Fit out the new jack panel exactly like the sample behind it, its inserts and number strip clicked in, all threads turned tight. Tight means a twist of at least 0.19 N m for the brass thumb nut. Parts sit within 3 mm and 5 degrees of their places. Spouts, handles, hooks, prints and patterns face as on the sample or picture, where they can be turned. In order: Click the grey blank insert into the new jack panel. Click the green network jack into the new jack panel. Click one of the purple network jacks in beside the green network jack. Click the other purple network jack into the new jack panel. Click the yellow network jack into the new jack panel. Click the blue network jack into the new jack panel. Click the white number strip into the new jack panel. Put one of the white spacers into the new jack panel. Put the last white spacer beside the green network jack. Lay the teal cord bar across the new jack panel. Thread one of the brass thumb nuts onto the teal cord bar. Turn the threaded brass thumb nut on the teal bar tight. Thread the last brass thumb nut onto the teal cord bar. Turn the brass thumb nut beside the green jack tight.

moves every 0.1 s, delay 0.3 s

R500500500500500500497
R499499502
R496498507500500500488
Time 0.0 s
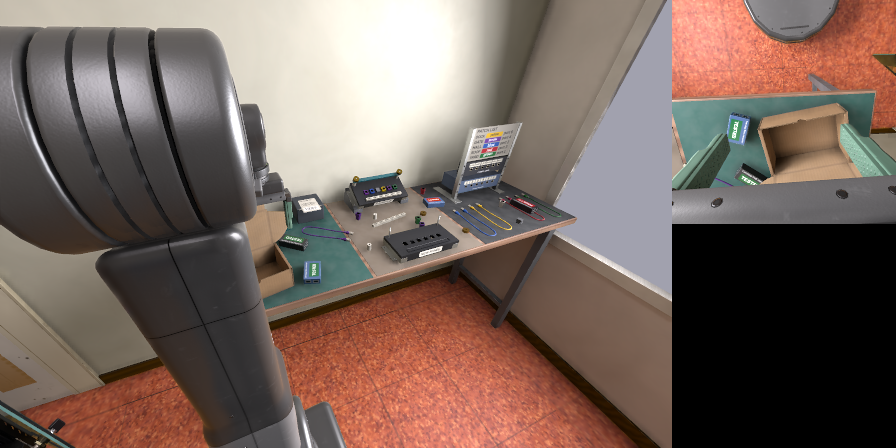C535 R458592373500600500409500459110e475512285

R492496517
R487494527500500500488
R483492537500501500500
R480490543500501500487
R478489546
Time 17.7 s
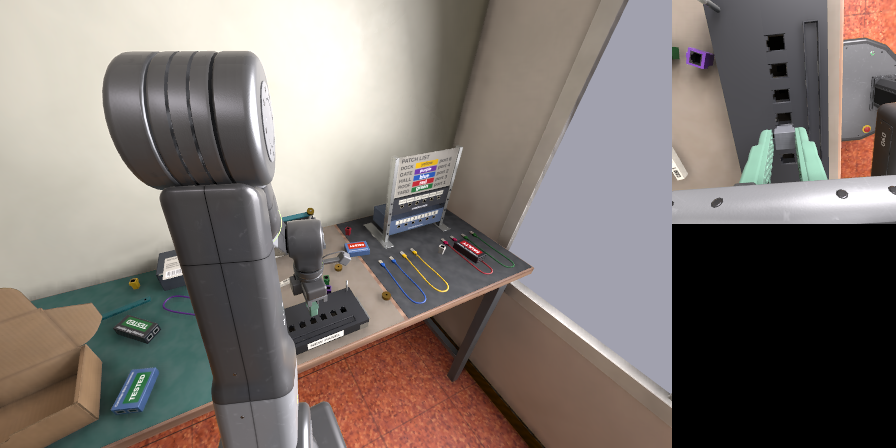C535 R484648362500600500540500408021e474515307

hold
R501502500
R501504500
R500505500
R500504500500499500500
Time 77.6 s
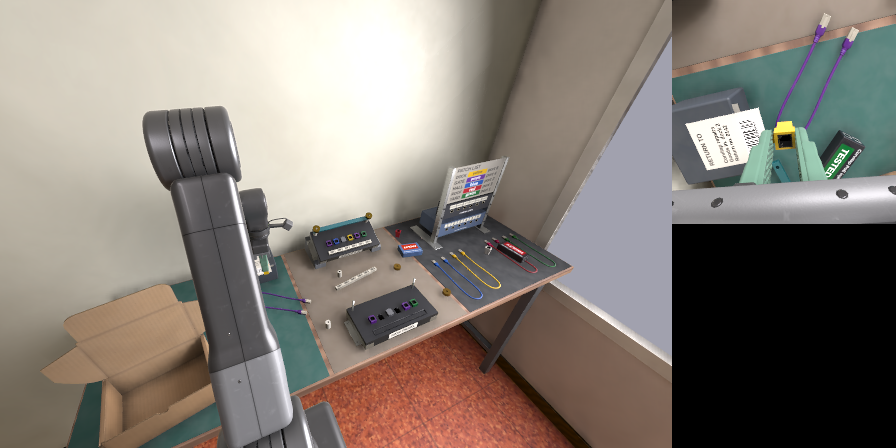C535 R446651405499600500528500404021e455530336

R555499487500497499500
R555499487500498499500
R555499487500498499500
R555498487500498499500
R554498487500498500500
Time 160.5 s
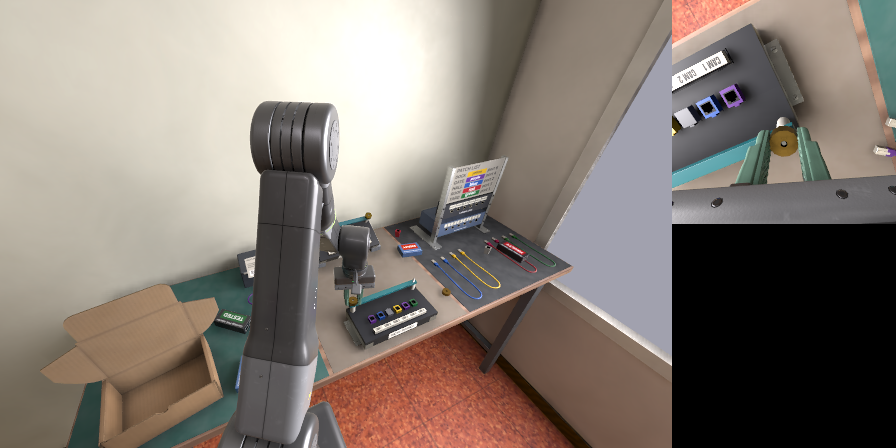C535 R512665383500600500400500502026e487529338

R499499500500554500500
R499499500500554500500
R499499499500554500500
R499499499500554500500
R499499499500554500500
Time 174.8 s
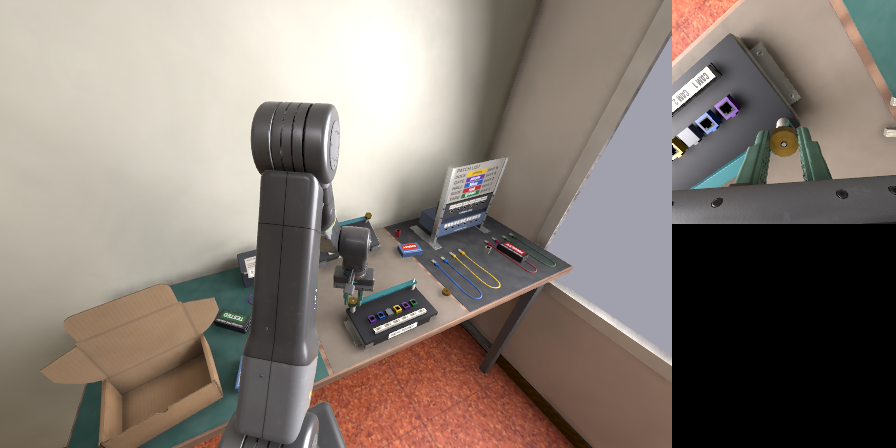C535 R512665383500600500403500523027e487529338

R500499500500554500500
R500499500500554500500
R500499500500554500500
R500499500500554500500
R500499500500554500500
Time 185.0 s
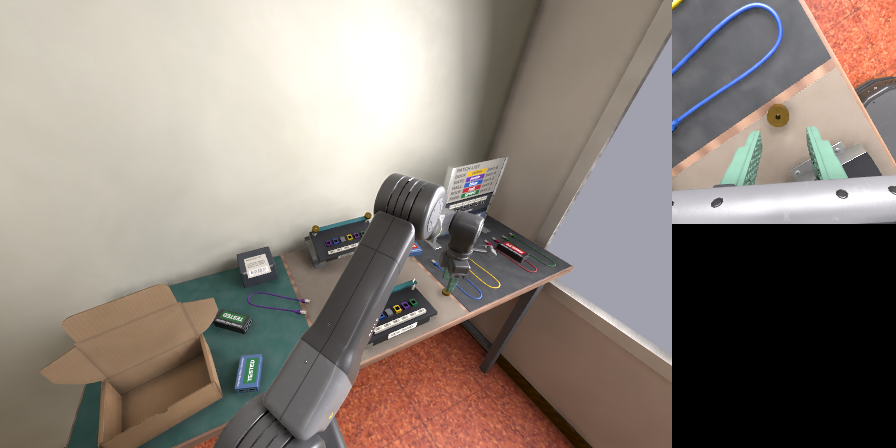C535 R591670405500600500490500401044e531562353

R501505501500502500500
R503512502500504500500
R505519502500506500500
R505522502500506499500
R503519501500504499500
R500514500
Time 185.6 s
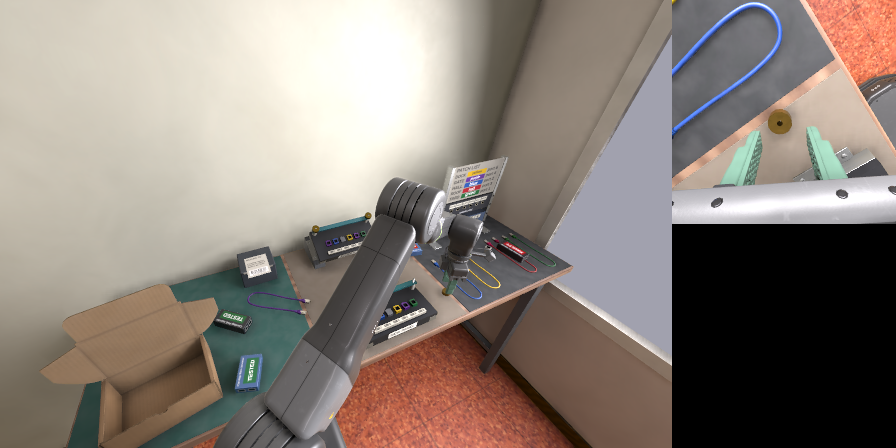C535 R592674406500600500486500401044e532565354

R499507499
hold
hold
R499499499500500500460
R499499499500500500460
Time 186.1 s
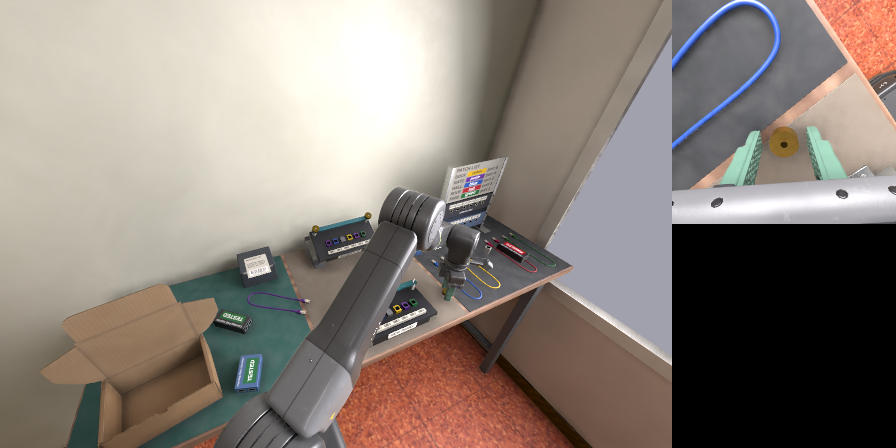C535 R594682406500600500481500402044e535571356

R500499499500500500460
R500499499500500500460
R499499499500500500474
R499499499
hold
hold
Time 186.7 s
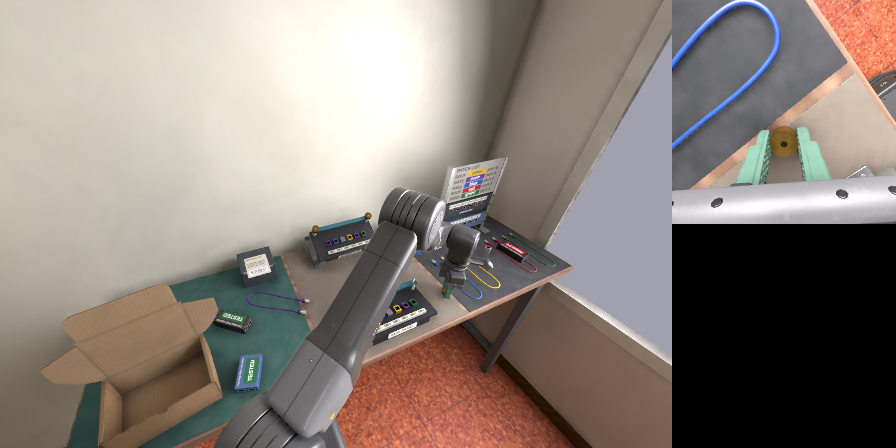C535 R594682406500600500481500402025e535571357

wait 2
R499493499
R499486499
R500475499
R499465499
R494456499
R487455499500498500500
R479465499500486500500
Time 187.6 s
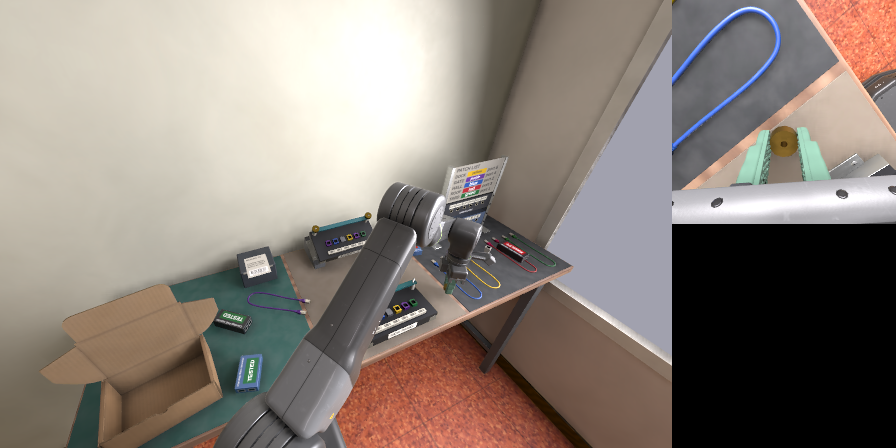C535 R594674406500600500481500402025e534568355

R473479498500473501500
R470490498500467501500
R469496499500466500500
R468499498500465500500
R468499498500466500500
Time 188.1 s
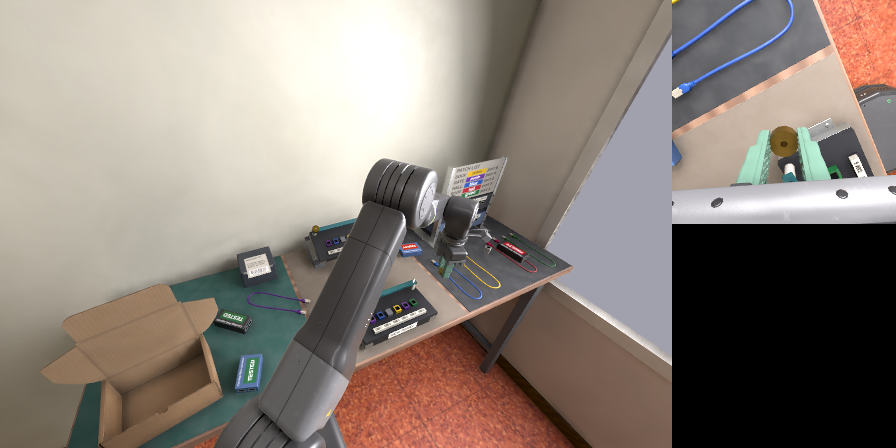C535 R584657406500600500508500400025e526554350

R467500498500469500500
R468502498500474500500
R480506499500485501500
R493510499500495501500
R499507499
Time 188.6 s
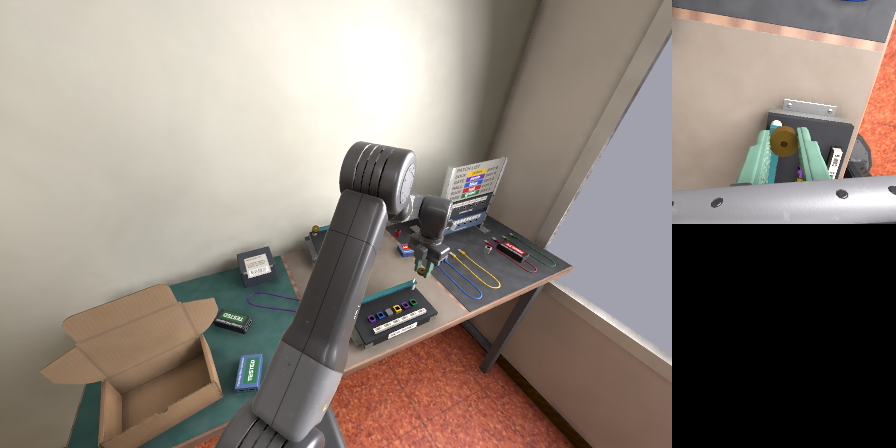C535 R566657406500600500565500424025e516546349

hold
hold
R499499499
hold
R500502499
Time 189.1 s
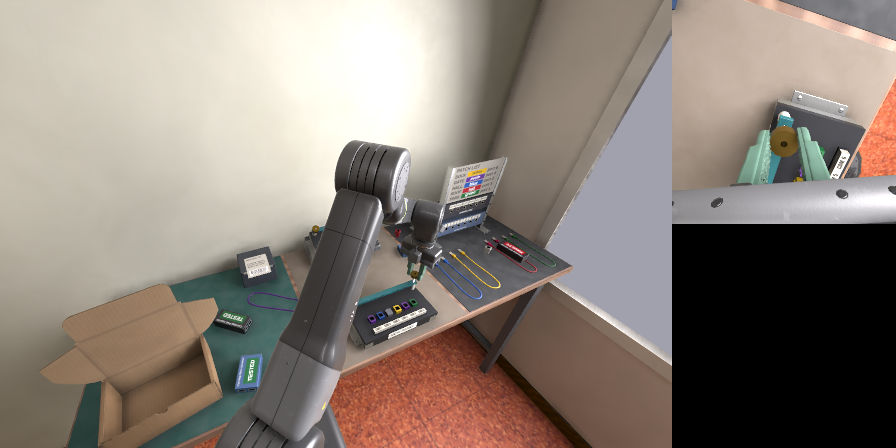C535 R563660405500600500572500430025e514546349

R500504499
R500505499
R500504499
R500502498
R500500499501500499500
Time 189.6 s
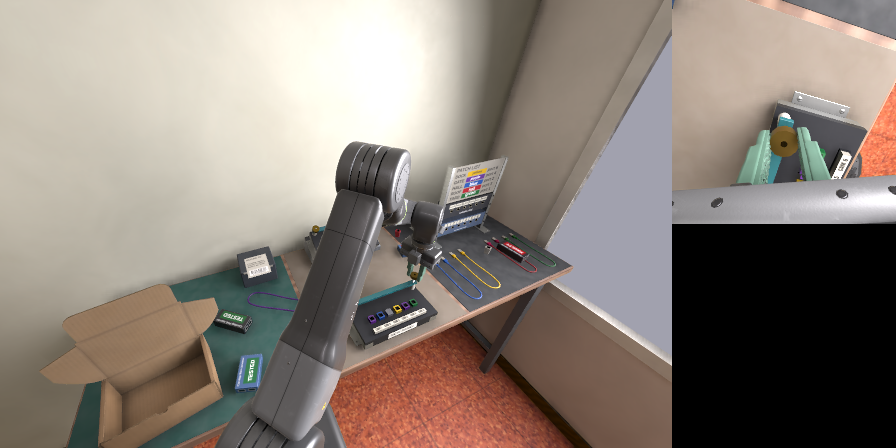C535 R563662405500600500572500430025e514547350

hold
R500499499500500500500
hold
hold
R500501499
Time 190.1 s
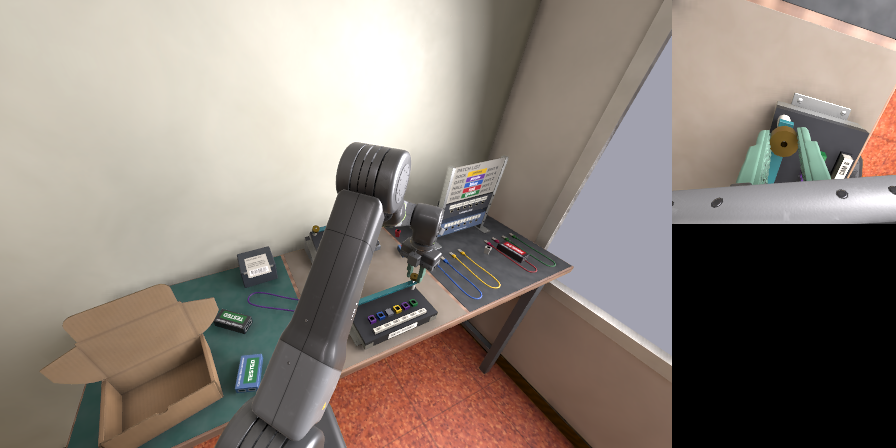C535 R563663406500600500572500430025e514547350

R500503499
R500504499
R499503499
hold
R500500499
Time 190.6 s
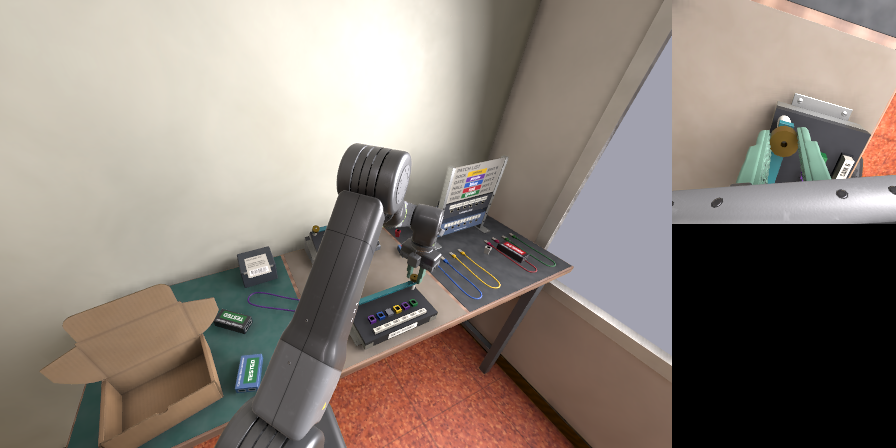C535 R563664405500600500571500430025e515548351

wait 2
R500500499500523500500
R500500499500546500500
R500500499500553500500
R500500499500554500500
R500500499500555500500
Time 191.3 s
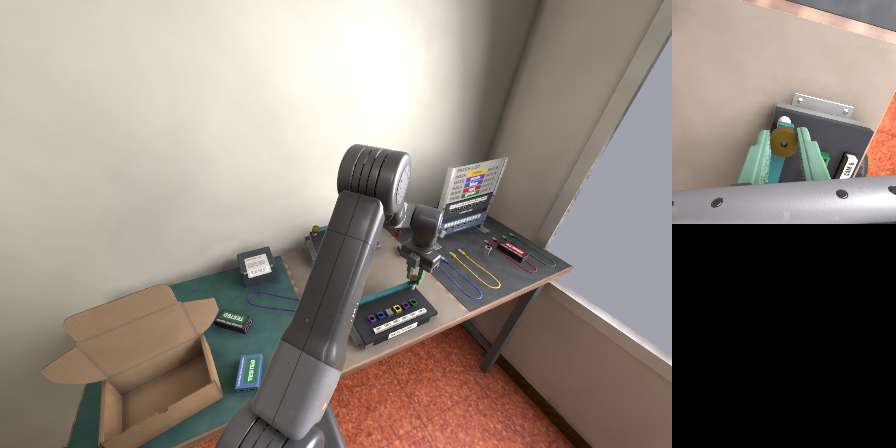C535 R563665406500600500561500421025e515548351

R500500499500555499500
R500500499500554499500
R500500499500554500500
R500500499500555500500
R500500499500555500500
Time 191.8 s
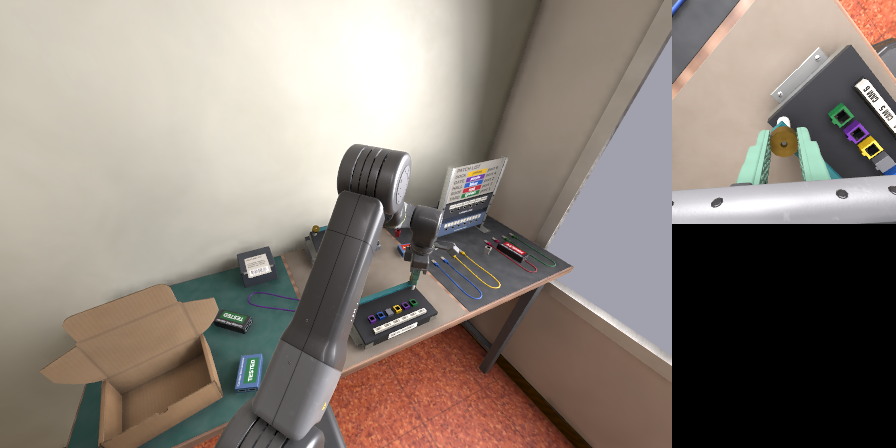C535 R563665405500600500464500407025e515548351

R500500500500554500500
R500500500500554500500
R500500500500555500500
R500500500500555500500
R500500500500554500500
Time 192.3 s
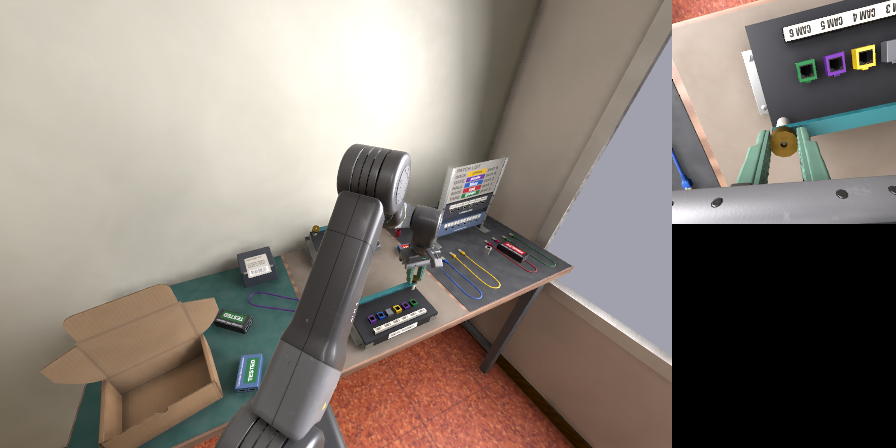C535 R563665405500600500402500482025e515548351

R500500500500554500500
R500500500500555500500
R500500500500555500500
R500500499500554500500
R501500499500554500500
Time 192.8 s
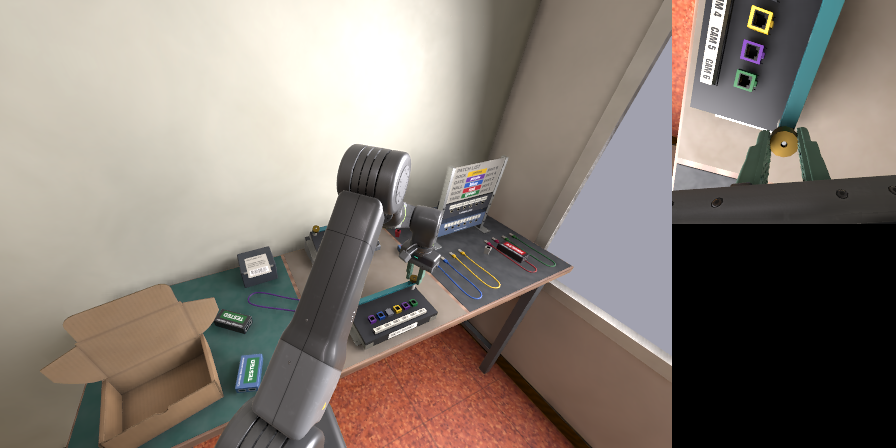C535 R563665405500600500434500575025e515548351

R501500499500555500500
R501500499500555500500
R501500499500554500500
R501500499500554500500
R500500499500555500500
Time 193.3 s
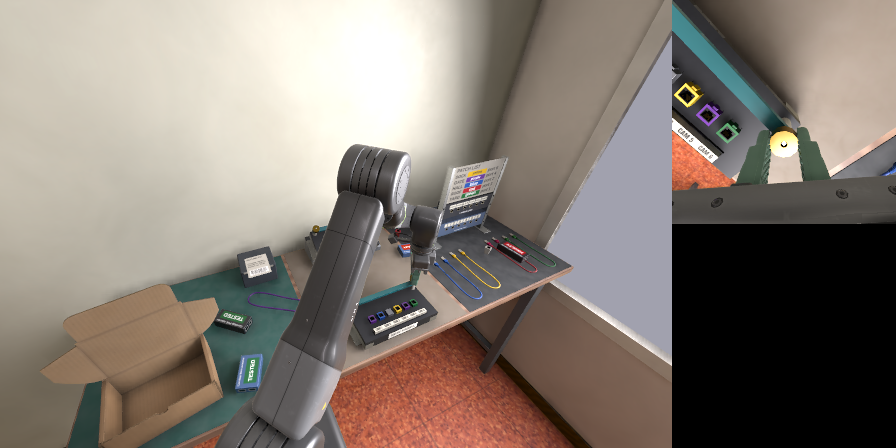C535 R563665405500600500530500595025e515548351

R500500499500555500500
R500500499500554500500
R500500499500551500500
R500500499500532500500
R500500499500511500500
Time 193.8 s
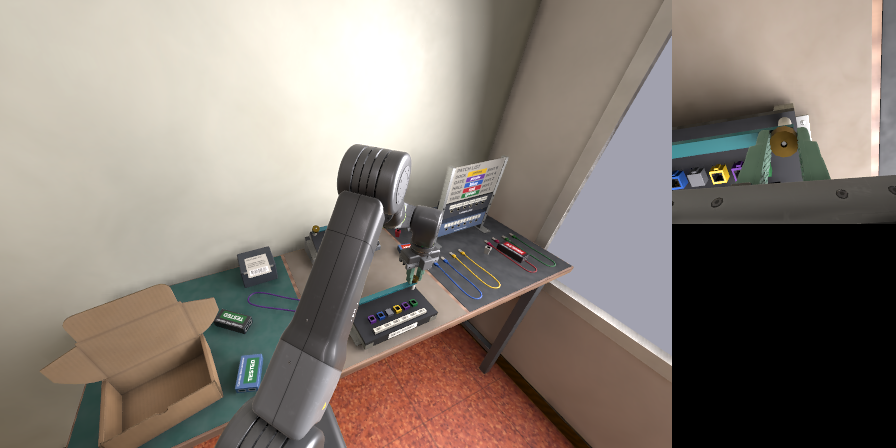C535 R563665406500600500597500523025e515548351

hold
hold
R500500499500500500510
hold
hold
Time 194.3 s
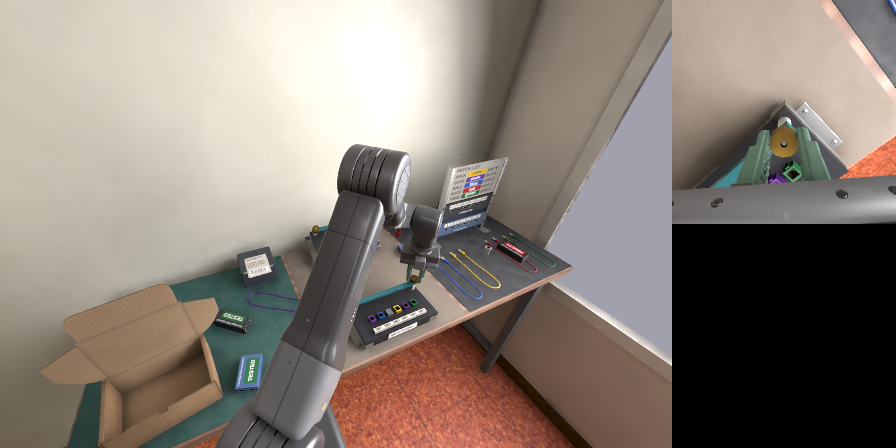C535 R563665406500600500597500475025e515548351

hold
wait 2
R499499499500488500500
R499499499500466500500
R499499499500451500500
R500499499500447500500
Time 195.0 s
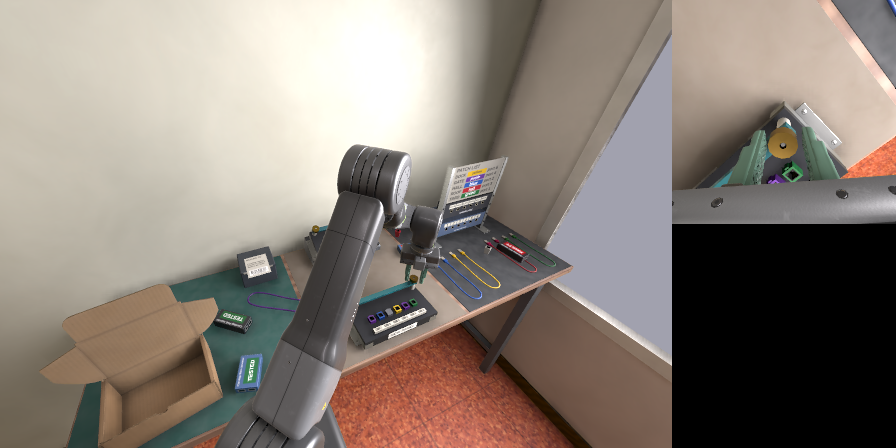C535 R563665406500600500597500475035e515548351

R500499499501446500500
R499499498501446500500
R499499498500446500500
R499499499500446500500
R500499499500446500500
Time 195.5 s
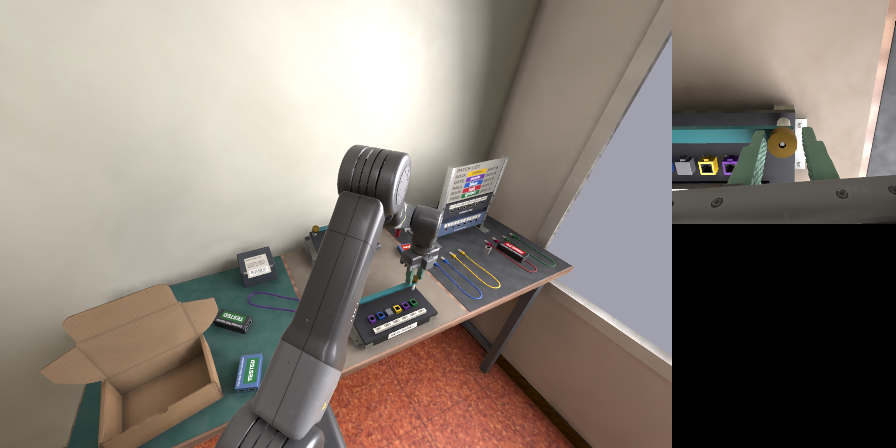C535 R563665406500600500582500557035e515548351

R500499499500446500500
R500499499500446500500
R499499499500446500500
R499499499500446500500
R499499499500446500500
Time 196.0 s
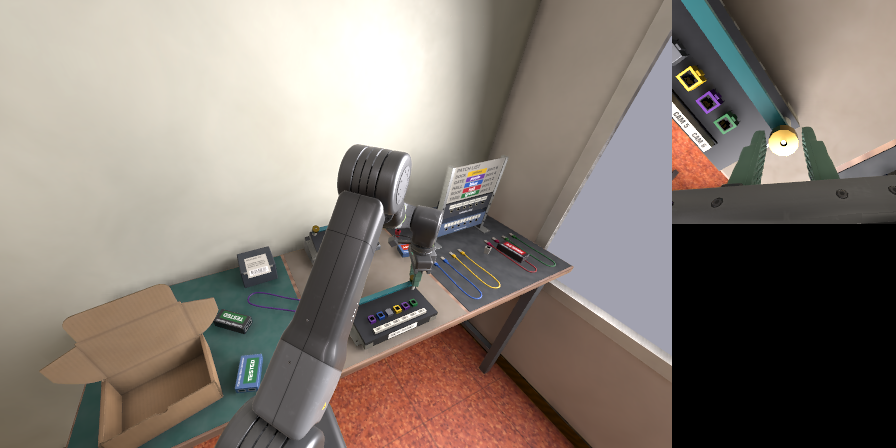C535 R563665405500600500494500600035e515548351

R500499499500446500500
R500499499500446500500
R499499499500447500500
R499499499500447500500
R499499499500446500500
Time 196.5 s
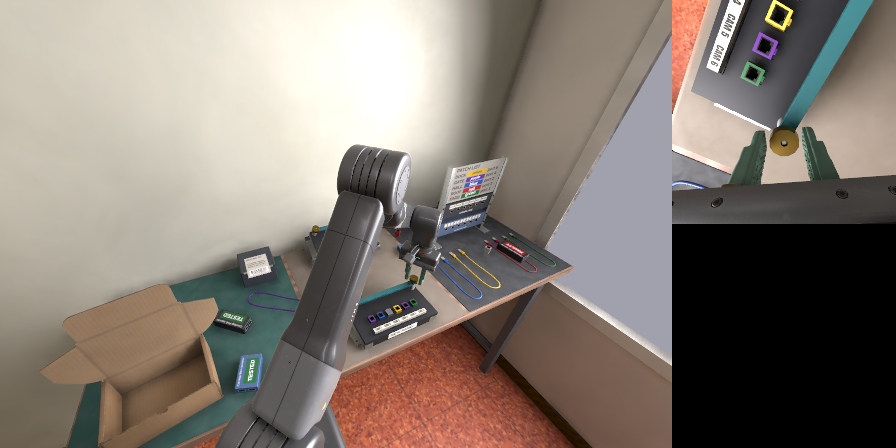C535 R563665405500600500411500546035e515548351

R500499499500446500500
R500499499501446500500
R500499499501446500500
R499499498500446500500
R499499499500446500500
